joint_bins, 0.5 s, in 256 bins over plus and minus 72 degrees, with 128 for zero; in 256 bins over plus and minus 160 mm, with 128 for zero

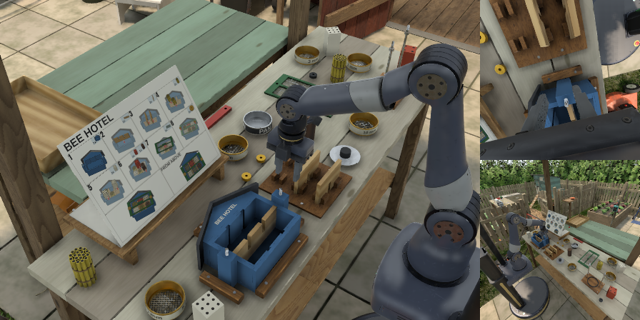R joints -4 24 91 1 65 96, 473 35 165, 0 1 -100, -100 3 0, 42. Torso joints 509. Base. Camera 36 963 1139, 39 -62 -67, -85 -53 0

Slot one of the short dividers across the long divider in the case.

151 134 128 128 122 105 98 128 128 128 128
